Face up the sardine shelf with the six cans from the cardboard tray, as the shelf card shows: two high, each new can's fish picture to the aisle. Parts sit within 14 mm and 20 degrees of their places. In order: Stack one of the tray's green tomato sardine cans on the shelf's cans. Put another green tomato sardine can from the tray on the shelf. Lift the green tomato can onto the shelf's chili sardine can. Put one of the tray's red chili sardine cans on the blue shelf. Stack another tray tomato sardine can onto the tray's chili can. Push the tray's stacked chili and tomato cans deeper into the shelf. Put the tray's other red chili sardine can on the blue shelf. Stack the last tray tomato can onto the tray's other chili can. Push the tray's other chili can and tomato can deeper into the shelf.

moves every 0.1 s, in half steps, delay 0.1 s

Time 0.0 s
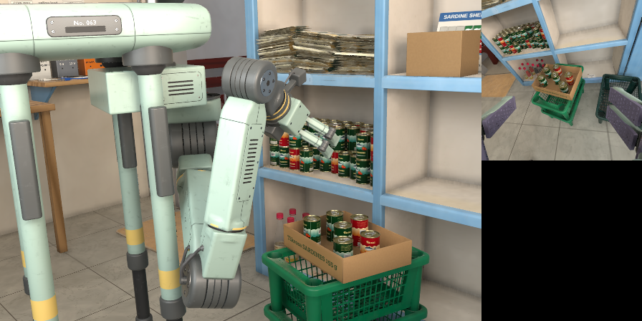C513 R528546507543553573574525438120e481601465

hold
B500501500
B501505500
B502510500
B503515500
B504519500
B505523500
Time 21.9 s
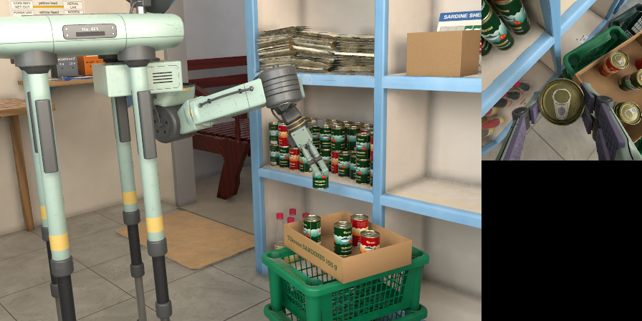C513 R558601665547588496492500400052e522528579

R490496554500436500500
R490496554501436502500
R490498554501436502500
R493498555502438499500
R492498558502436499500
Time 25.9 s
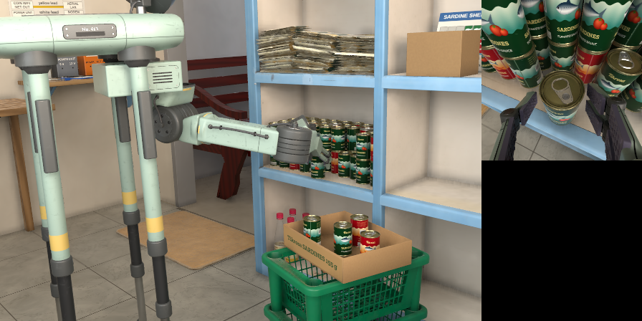C513 R564610718536562570589500454068e528569586

hold
hold
R502500499
hold
hold
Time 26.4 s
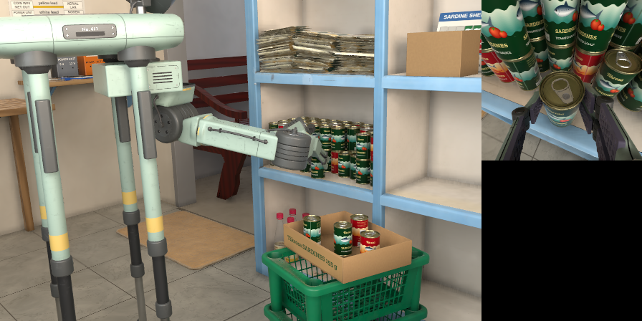C513 R564610719537561570588500453053e528569586

R500498500
R498480497
R495456496
R493428493e503448491
R492412491e502436489
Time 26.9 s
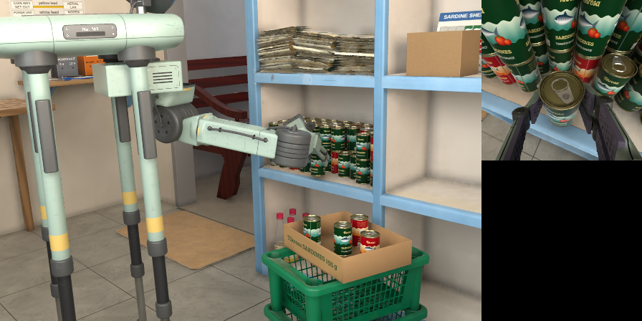C513 R564605718537561570588500453052e529567586

R495410489e500438488
R505422489
R532448486
R558476483
R579494479
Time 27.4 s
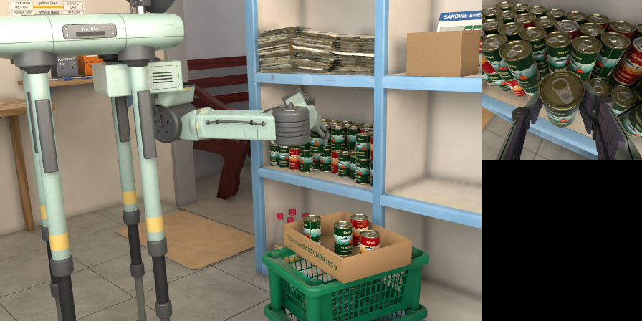C513 R565585715537562570588500453052e528552583

R584500478
R572502482
R549500487
R524500494
hold
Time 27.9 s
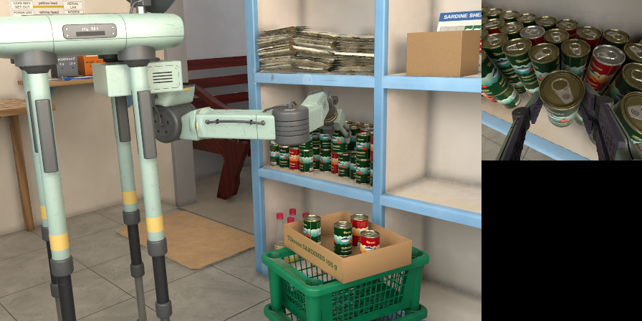C513 R583585710537561570588500453052e528552583

hold
hold
hold
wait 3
R506500513500498500500
R512502526500496500500
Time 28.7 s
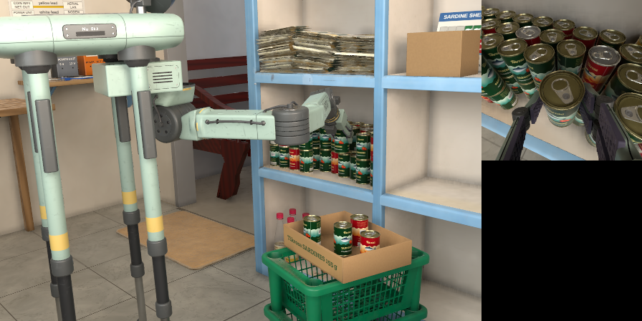C513 R584585710537561570588500453052e528552583

R516504535500494500500
R517506534500494500500
R512510526500496500500
R508514516500498500510
R504510507
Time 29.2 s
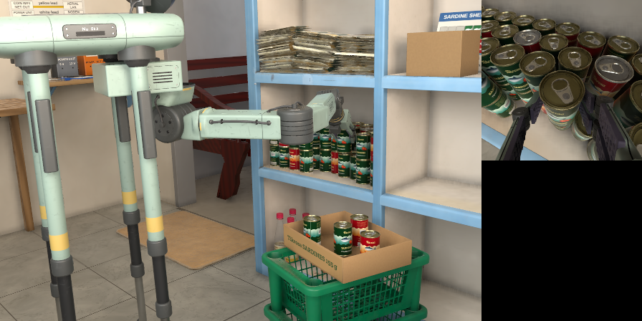C513 R588587717533562571590500457052e532554591

hold
hold
hold
hold
R493498483
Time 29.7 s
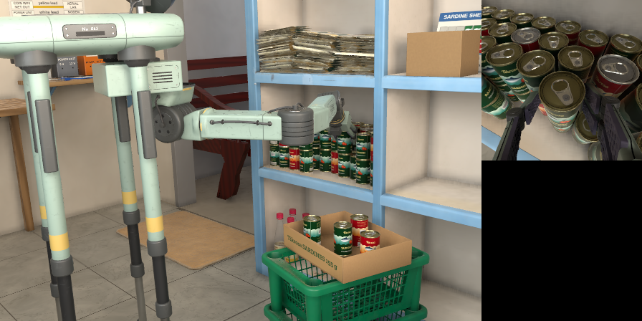C513 R589588718533562571590500457062e532555592

R483496463
R473496437
R466498419500504500500
R468504411498522501500
R469510413495542503504
